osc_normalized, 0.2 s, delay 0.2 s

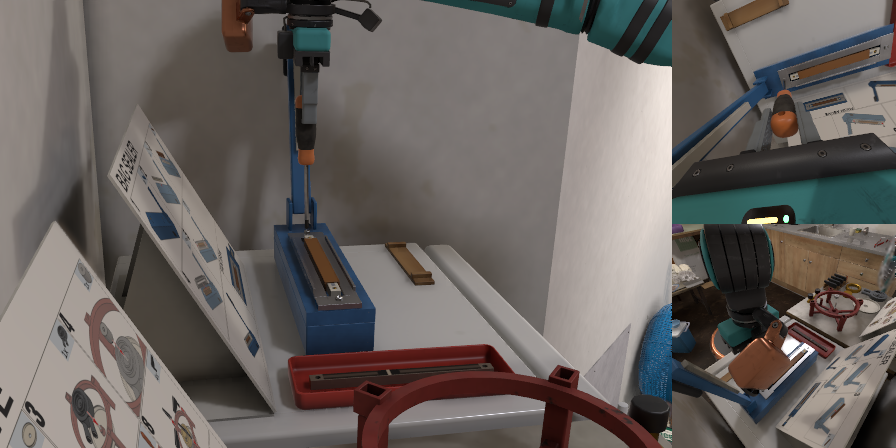R 649 -434 258, 0 -4 -100, 23 97 -4, 31. Camera 975 570 429, -33 -89 -31, -94 34 2

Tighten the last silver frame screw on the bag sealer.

[0.000, 0.002, 0.002, 0.003, 0.024, 0.652, 0.61]
